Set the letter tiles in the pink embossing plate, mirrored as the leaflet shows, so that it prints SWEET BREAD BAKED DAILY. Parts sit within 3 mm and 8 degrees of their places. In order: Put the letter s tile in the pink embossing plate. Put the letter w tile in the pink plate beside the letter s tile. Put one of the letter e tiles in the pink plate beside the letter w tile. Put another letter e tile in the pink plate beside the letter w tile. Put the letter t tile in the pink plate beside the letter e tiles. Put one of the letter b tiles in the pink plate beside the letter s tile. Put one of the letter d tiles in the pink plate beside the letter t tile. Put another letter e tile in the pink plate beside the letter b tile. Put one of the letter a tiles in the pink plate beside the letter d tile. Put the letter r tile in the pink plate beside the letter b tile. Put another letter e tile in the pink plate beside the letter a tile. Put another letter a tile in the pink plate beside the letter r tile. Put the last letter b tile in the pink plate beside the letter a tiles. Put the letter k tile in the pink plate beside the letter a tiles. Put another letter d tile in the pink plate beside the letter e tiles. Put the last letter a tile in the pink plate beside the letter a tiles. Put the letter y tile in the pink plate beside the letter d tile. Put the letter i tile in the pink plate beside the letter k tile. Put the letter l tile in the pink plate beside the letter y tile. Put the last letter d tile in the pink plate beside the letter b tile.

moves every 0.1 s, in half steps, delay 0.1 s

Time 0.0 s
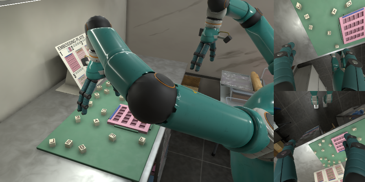C531 R575586454501600500431501427126t500425646i512574647m488574647e632547499 L477601398501600500568499573126t500575645i512426647m488426647e511556332

hold
B504498504
B513494516
B525488531
B537483545
B547479556
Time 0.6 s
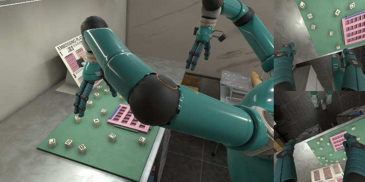C531 R568586457500600501436501423126t500425646i512574647m488574647e624547504 L474601395500600501564499577126t500575645i512426647m488426647e511556332

B554476564
B557475568
B557476568
B553477564
B546480556
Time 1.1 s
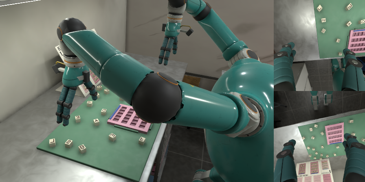C531 R537586469501600500456501410126t500425646i512574647m488574647e583547526 L460601385500600500543499590126t500575645i512426647m488426647e512556333

B536484544
B525489530
B512494515
hold
hold
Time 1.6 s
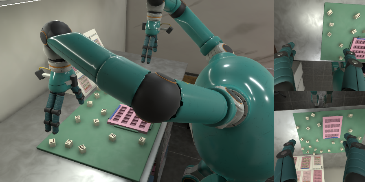C531 R521586471501600500467501406126t500425646i512574647m488574647e554547534 L454601379501600500532499595126t500575645i512426647m488426647e513556333

hold
hold
hold
hold
hold
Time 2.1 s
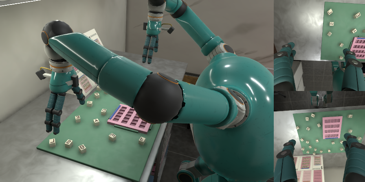C531 R522586470501600500467501406126t500425646i512574647m488574647e555547534 L455601378501600500532499595126t500575645i512426647m488426647e513556333

hold
hold
R499508504500504500500t500501500i500499500m500499500 L498506503t500498500i500502500m500502500
R500518510500510500500t500510500i500490500m500490500 L496514509t500490500i500510500m500510500
R501532516500514500500t500512500i500488500m500488500 L493524514500498500500t500488500i500512500m500512500
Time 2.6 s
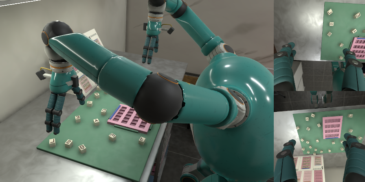C531 R522588471500600501464501407126t500428646i512571647m488571647e555548535 L455603379501600501532499595126t500572646i512429647m488429647e513556333

R502542521500516500500t500511500i500489500m500489500 L489530519t500489500i500511500m500511500
R502556526500518500500t500508499i500490499m500490499 L487542522t500492500i500511500m500511500
R501566527500518500500t500506500i500489500m500489500 L487548525t500494500i500511500m500511500
R502570528500518500500t500506500i500489500m500489500e511526530 L487552525500498500500t500495500i500511500m500511500
R502568528500518500500t500506500i500488500m500488500e514524529 L486552527t500494500i500511500m500511500
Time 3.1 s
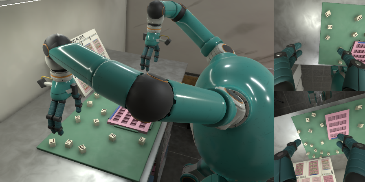C531 R522603478501600501449501414093t500442646i512553647m488553647e557554543 L452614385501600500531499595093t500558646i512448647m488448647e508559337

R501568527499518502500t500507500i500489500m500489500e514526529 L487550525t500493500i500511500m500511500
R502570526500518500500t500508500i500489500m500489500e512526528 L487550525499498502500t500492500i500511500m500511500
R502570528500518500500t500508500i500488500m500488500 L487550525t500492500i500511500m500511500
R502568528500518500500t500509500i500488500m500488500 L486552524t500491500i500512500m500512500
R502570528500518500500t500509500i500488500m500488500 L486552524502498501500t500491500i500512500m500512500
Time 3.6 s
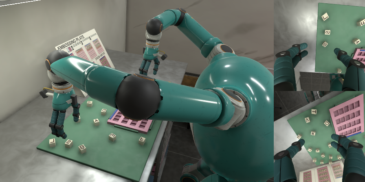C531 R523622485500600500435501424065t500453646i512536647m488536647e560562550 L448628392501600500530500596067t500547646i512463647m488463647e503562342

R503570527500518500500t500509500i500489500m500489500 L486552527t500491500i500512500m500512500e482508526
R502570528500518500500t500511500i500494500m500494500 L487552525t500491500i500506500m500506500e482510526
R501566527499518502500t500512500i500495500m500495500 L487548525500498500500t500489500i500505500m500505500
R502560526499518502500t500512500 L488544524t500488500
R501548523500516500500t500502499i500496499m500496499 L488536521t500498499i500504499m500504499
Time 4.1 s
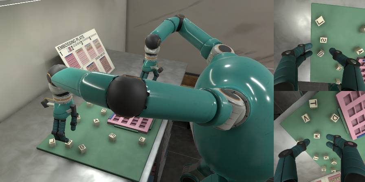C531 R523638492500600500424500435041t500467646i512526647m488526647e562569554 L445640398501600500528500596043t500534646i512474647m488474647e499565348

R502534518500514500500t500504499i500495499m500495499 L491526516t500495499i500505499m500505499
R501524513500512500500i500499500m500499500 L495518511i500501499m500501499
Rt500507499i500497499m500497499 L498508506t500492498i500503499m500503499
R502504501t500510498i500495499m500495499 Lt500498500i500498500m500498500
R500500500t500501500i500502500m500502500 Lt500498500i500501500m500501500
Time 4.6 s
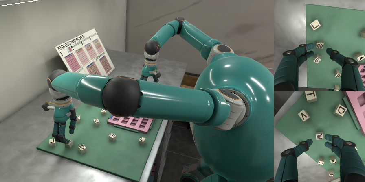C531 R523645495500600500418500442027t500476644i512521646m488521646e564573557 L443645402500600500528500596030t500525644i512478646m488478646e496568352

Rt500498501i500504501m500504501 Lt500500501i500497501m500497501
L500502500i500498501m500498501
L499516502
L499530502499500502500
L499532502
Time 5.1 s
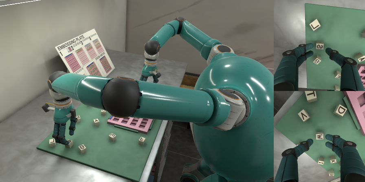C531 R523645495500600500418500442033t500474645i512524647m488524647e564573557 L443649402500600500528500596033t500525645i512476647m488476647e496569352

L500526500
L500518500
L500510500
L500506500
hold
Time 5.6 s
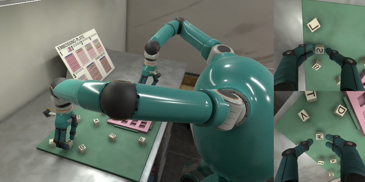C531 R523645495500600500418500442033t500474645i512524647m488524647e564573557 L443653402500600500528500596033t500525645i512476647m488476647e495571353

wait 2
Lt500495500i500505500m500505500
hold
Lt500495500i500505500m500505500
Lt500495500i500506500m500506500
Lt500495500i500505500m500505500
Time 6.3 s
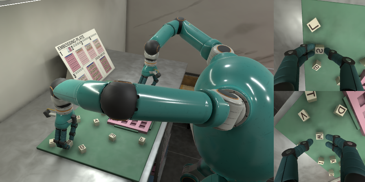C531 R523645495500600500418500442033t500474645i512524647m488524647e564573557 L443653402500600500528500596024t500521645i512480647m488480647e495571353

Lt500501500i500502500m500501500
Lt500496498i500503498m500503498
Lt500492496i500506497m500506497
Lt500488496i500508497m500508497
hold
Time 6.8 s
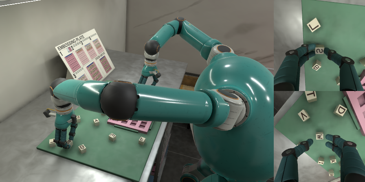C531 R523645495500600500418500442033t500474645i512524647m488524647e564573557 L443653402500600500528500596020t500519645i512482646m488482646e495571353

L500492500
L500476500
L506464509500494500500
L517462521500480500500
L532470542500466500500e506472512
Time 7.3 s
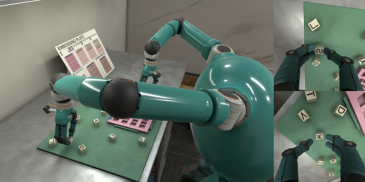C531 R523645495500600500418500442033t500474645i512524647m488524647e564573557 L444648403500600500524500597019t500519645i512482646m488482646e496569352

L549478563500452500500e503470524
L561486581502444501500e500470534
L568496588500444500500e497474547
L570498592501444498500e496476555
L574500593503442500500
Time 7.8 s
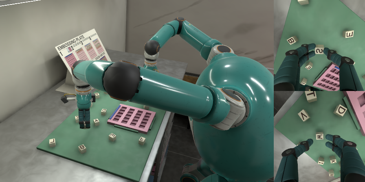C531 R523645495500600500418500442033t500474645i512524647m488524647e564573557 L461644425500600499474500596019t500518645i512482646m488482646e496561363

L572502592503442500500
L571498594502442501500
L573500595500442500500e506476582
L574502593501442498500e511476586
L569504590501442498500e515480586
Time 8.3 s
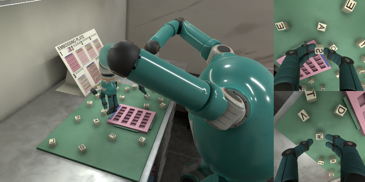C531 R523645495500600500418500442033t500474645i512524647m488524647e564573557 L479644447500600499432500573019t500518645i512482646m488482646e496556378

L565504585503442500500
L556506570503448500500
L541504550502456501500
L523504530500470500500
L509502511
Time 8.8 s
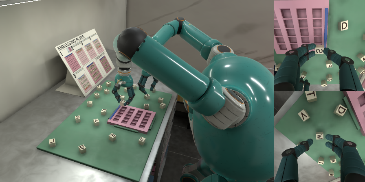C531 R523645495500600500418500442033t500474645i512524647m488524647e564573557 L493645465499600499406500535019t500518645i512482646m488482646e500552398

L502500501501498498500
hold
L500500500
R500508500 L500506500
R498524499 L502516497498500499500
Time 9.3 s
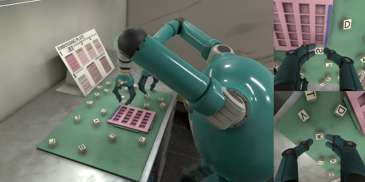C531 R523645495500600500418500442033t500474645i512524647m488524647e564573557 L493645466500600500405500532019t500518645i512482646m488482646e501552400

R498532496 L501522496497500498500
R498530499 L501522498
R500520500e495502497 L500518500
R500514500 L500514500
R500508500500498503500 L500508500
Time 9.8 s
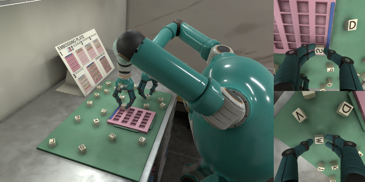C531 R523652495500600500418500442033t500474645i512524647m488524647e562576556 L494651465501600498405502532019t500518645i512482646m488482646e500555401

hold
R500500500500500500500
hold
hold
Rt500505500i500495500m500495500 Lt500495498i500504499m500504499
Lt500499500i500501500m500501500
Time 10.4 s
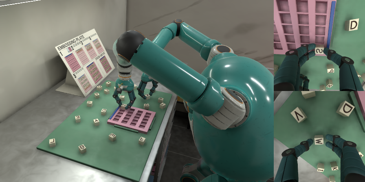C531 R523653495500600500419500442033t500474645i512524647m488524647e562576556 L494651465501600499405502532019t500519645i512482646m488482646e500555402

Rt500505500i500495500m500495500 Lt500502500i500499500m500499500
Rt500505500i500495500m500495500 Lt500503500i500497500m500497500
Rt500505500i500495500m500495500
Rt500499500i500495500m500495500 Lt500501500
Rt500503499i500498499m500498499
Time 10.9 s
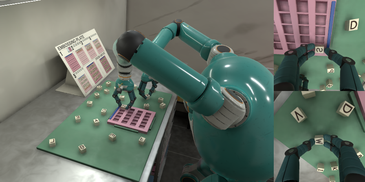C531 R523653495500600500419500442021t500479646i512518647m488517647e562576556 L494651465501600499405502532026t500522645i512479647m488479647e500555402

Rt500507497i500495498m500495498
Rt500513495i500493497m500494497
Rm500493497 Lt500501500
R500492500i500492497m500492497 L500492500
R500476500 L500478500
R495466494500506500500 L492468494500506500500
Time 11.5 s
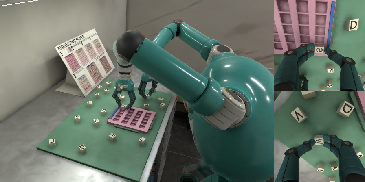C531 R523652495500600500419500442019t500481645i512517647m488517646e562575556 L494650465501600498405502532027t500523645i512479647m488479647e500554401

R485464483500518500500 L476468488500516500500
R470470467500530500500 L453478477501528498500
R454478451500542500500 L427492464500536500500
R442488436498548499500 L407498455500542500500
R435494428498548499500e432494433 L398500451500544500500
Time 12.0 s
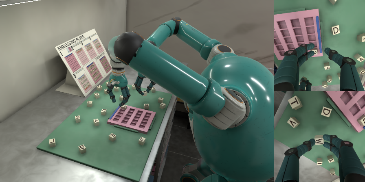C531 R517644488500600500408500460019t500481645i512517646m488517646e556572551 L484644461501600499413502549027t500523645i512479647m488479647e497555394

R432500426500550500500 L393504447500544500500
R432502426500550500500 L393508447502544501500
R435506428499548502500 L397510448500546503500
R439504433499548502500 L404510453499546502500
R450504446499544502500e464504436 L420510461499540502500
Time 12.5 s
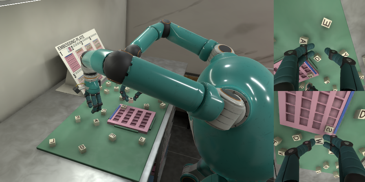C531 R499644469501600500400501505019t500481645i512517646m488517646e539573531 L456645447501600500440501580027t500523645i512479647m488479647e492566385

R464506460499536502500e477498452 L442512472500532503500
R480504476499524502500 L467508484502522501500
L487504494500510500500
R498500499
hold
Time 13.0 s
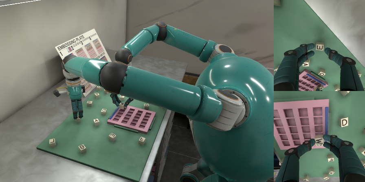C531 R491645459500600500405500532019t500481645i512517646m488517646e533573520 L443648441501600500462500593027t500523645i512479647m488479647e490573385

hold
R500510500502504504500 L500510500500502500500t500503500i500496500m500496500
R503520500502506504500 L500518500
R503524500500504503500 L502522501500502500500i500497500m500497500
R500522500 L500520500
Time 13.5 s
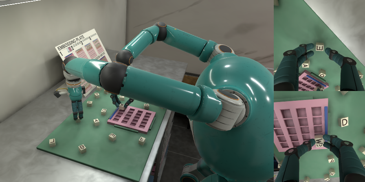C531 R491648459498600501406498535019t500481645i512517646m488517646e533574520 L443650441500600500463500593032t500525645i512476647m488476647e489574385

R500518500 L500516500
R500512500 L500510500e502496504
R500506500 Le502494504
hold
hold
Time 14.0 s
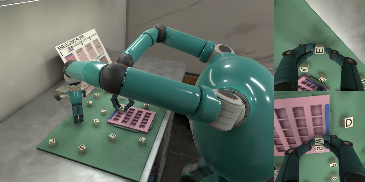C531 R491651459498600501406498535019t500481645i512517646m488517646e532576520 L443653441500600500463500593033t500526645i512476647m488476647e489574386

hold
Rt500505499i500496499m500496499 Lt500495500i500505500m500505500
Rt500499500i500499500m500499500
Rt500498500i500502500m500502500 Lt500495500i500505500m500505500
Rt500498500i500503500m500503500 Lt500495500i500505500m500505500
Lt500495500i500505500m500505500
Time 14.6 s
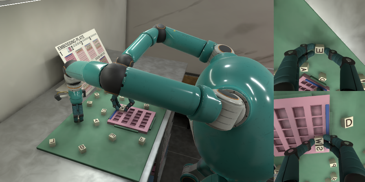C531 R491651459498600501406498535022t500479645i512518647m488518647e532576520 L443653441500600500463500593024t500521645i512480647m488480647e489575386

Lt500501500i500506500m500505500
Lt500497499i500503499m500502499
Lt500493497i500505498m500505498
Lt500487495i500506497m500506497
Li500507497m500507497
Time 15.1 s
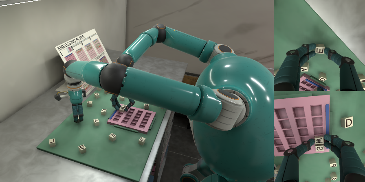C531 R491651459498600501406498535024t500479645i512520647m488520646e532576520 L443653441500600500463500593021t500520646i512483647m488483647e489574386

R500492500 L500492500i500508497m500508497
R500478500 L500478500
R497468508501502498500i500501500m500501500 L500466500
R490466522501506498500 L500464500
R479476541500512500500t500499500i500501500 L509468501500492500500
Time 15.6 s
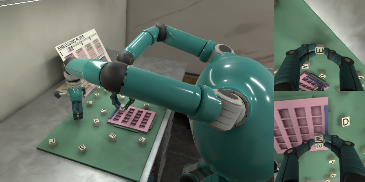C531 R491647460498600501406498535025t500479645i512520647m488521647e533574521 L443649441500600500463500593019t500519645i512483647m488483646e490573385

R467490562500516500500 L527478507500480500500
R457498580498518499500 L554488511500466500500
R452500591498518499500e514504529 L583494514502454501500
R452504593500520500500e510508524 L603500516502446501500
R452508593500520500500e506514519 L614502518500444500500
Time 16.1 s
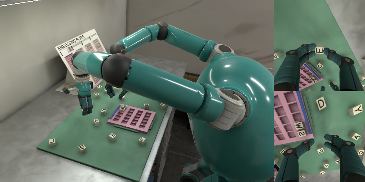C531 R480644480499600500413499550026t500478645i512521647m488521647e537575529 L457644443499600500439499579019t500519645i512483647m488483646e493562380

R453512589501518498500 L616506520501442498500
R454512587500518500500 L611504519501442498500
R464514570500518500500 L593506514501448498500e520462516
R473512552500514500500 L568504511501458498500
R483508527500508500500 L540504506500472497500
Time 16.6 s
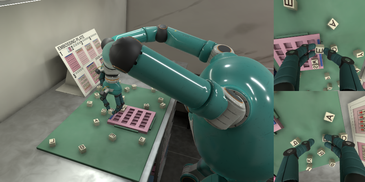C531 R469647501500600500423500564026t500478645i512521647m488521647e537580531 L485645447499600500408499540019t500519645i512483647m488483646e498551382

R492504511 L516502501
hold
L500500500500500500500
hold
hold
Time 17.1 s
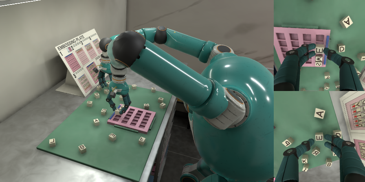C531 R467648504500600500425500566026t500478645i512521647m488521647e536581531 L488646448500600500405500532019t500519645i512483647m488483646e499551383

R497508498500502500500t500497500i500503500m500503500 L499510502498498496500
R495516497 L499520502496494495500
R497520498501502498500 L499524502
R498516499 L499520502
R500512500 L500514500
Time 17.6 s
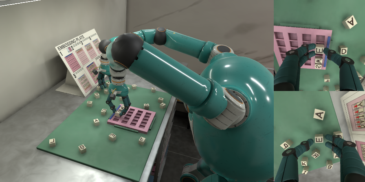C531 R466651503501600500426500567032t500475645i512524647m488524647e535583529 L488649448502600498404503529019t500519645i512483647m488483646e497553385

R500510500 L500510500
L500506500
hold
hold
Rt500504500i500495500m500496500 Lt500492498i500507498m500506498
Rt500505500m500495500 Lt500497499i500502499m500502499
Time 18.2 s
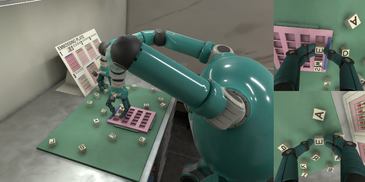C531 R466653503500600500426500567032t500475645i512524647m488524647e535583529 L488651448502600498404503529019t500519645i512483647m488483646e497554386

Ri500495500m500495500 Lt500501500i500499500m500499500
Rt500505500i500495500m500495500 Lt500502500i500498500m500498500
Rt500505500i500495500m500495500 Lt500503500i500498500m500498500
Rt500499500i500495500m500495500 Lt500502500
Rt500503499i500497499m500497499 Lt500502500
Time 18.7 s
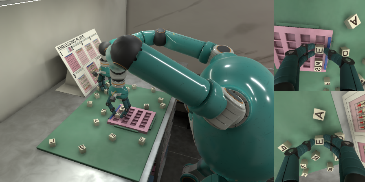C531 R466653503500600500426500567021t500480646i512518647m488518647e535583529 L488651448502600498404503529024t500521645i512480647m488480647e497554386

Rt500508497i500495498m500495498
R500498500t500513495i500493497m500494497 L500498500
R500486500 L500486500
R500470500i500491497m500492497 L502472501500504500500i500499500m500499500
R500464500m500491497 L519468508500524500500
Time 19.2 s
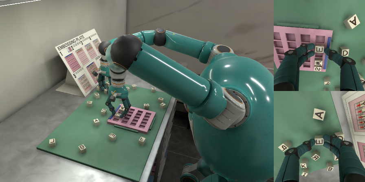C531 R466652503501600500426500567019t500481645i512518647m488518646e535583529 L488650448502600498404503529025t500522645i512480647m488480647e497554385

R502466497t500510497 L539472517500550500500
R509474484500496500500 L565484533501578498500t500501501
R514484466500490500500e504480498 L588494545503596500500e505498535
R524492441500484500500e502480494 L607500550503604500500e508498552
R534496419500480500500e499484492 L615500556503606500500e508502562
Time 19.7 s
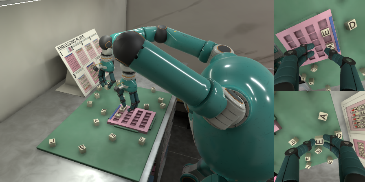C531 R468644500500600500423500564019t500481645i512517647m488517646e536578529 L501644454501600498433502574027t500523645i512479647m488479647e499552389

R543500403500478500500e496486485 L619506556501608498500e512510574
R546502396500478500500 L616512554500606500500e516514579
R546500396498480499500 L609510554503604500500e520518580
R546504398498480499500 L599510547503602500500e520522573
R544504402500480500500 L577510537502586501500e518522559
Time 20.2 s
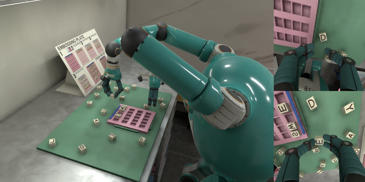C531 R479644475500600501413500548019t500481645i512517647m488517646e534575524 L532646469500600499526501597027t500523646i512479647m488479647e503554409

R540506408500480500500 L551510525502566501500e513518541
R528504432498482499500 L524506512501536498500
R519502455497486500500 L507502505501512498500
R510504478
R505502493500498500500
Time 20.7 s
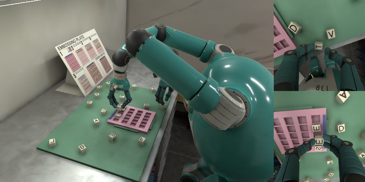C531 R489645454500600500406500533019t500481645i512517647m488517646e531574515 L544648475500600500570500572027t500523646i512479647m488479647e506558418

hold
hold
R497510500499498502500 L497506498500502500500t500503500i500497500m500497500
R497518500 L493514495
R500522500 L495520497
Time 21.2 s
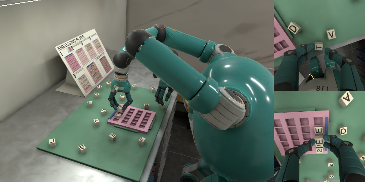C531 R489647453499600500405499531019t500481645i512517647m488517646e531574515 L543649474500600500570499571030t500524646i512478647m488478647e505558418

R501520498 L498520499
R500518500 L500516500
R500514500 L500512500
R500508500
hold
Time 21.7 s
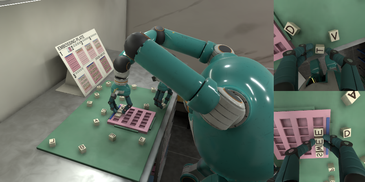C531 R489651453499600500405499531019t500481645i512517647m488517646e530577515 L543653474500600500570499571033t500526646i512476647m488476647e504561419

hold
Rt500508497i500493497m500494498 Lt500495500i500505500m500504500
Rt500503499i500498499m500498499 Lt500494500i500506500m500505500
Rt500499500i500501500m500501500 Lm500505500
Rt500498500i500502500m500502500 Lt500494500i500506500m500505500
Rt500497500i500503500m500503500 Lt500494500i500506500m500505500
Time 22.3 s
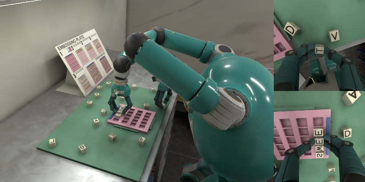C531 R489651453499600500405499531022t500479645i512519647m488519647e530578515 L543653474500600500570499571022t500520646i512481647m488481647e504561419

Lt500499500i500501500m500505500
Lt500495498i500504498m500503499
Rt500501500 Lt500491496i500507497m500506497
R500498500t500501500 L500498500t500487495i500509497m500508497
R500486500 L500486500i500509497m500508497
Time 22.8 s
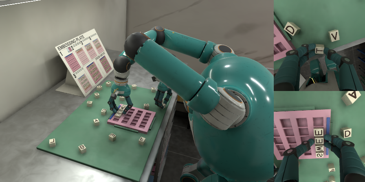C531 R489651453499600500405499531025t500478645i512520647m488520646e530577515 L543653474500600500570500571020t500519646i512482647m488482647e504561419

R500472503500498500500i500502500 L498470499500502500500i500510497
R497466518500492500500t500499500i500501500 L489464495500510500500
R496470537500482500500e515482527 L474466485499520502500
R493482566500474500500e519488543 L453474472499532502500
R490494588500468500500 L436484463498538499500
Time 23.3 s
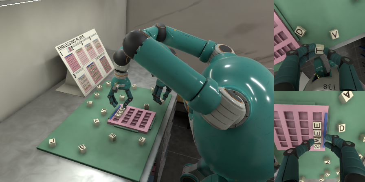C531 R488644461499600500402499520026t500478645i512522647m488521646e533573521 L537645471499600501580500561019t500519646i512483647m488482647e502557411

R488504604501464498500 L425494457498540499500
R488500611503464500500 L419496456499542502500
R489500614502464501500 L418500453499542502500
R489500614500464500500e537502555 L418502453499542502500
R488500616501464498500 L417500452499542502500
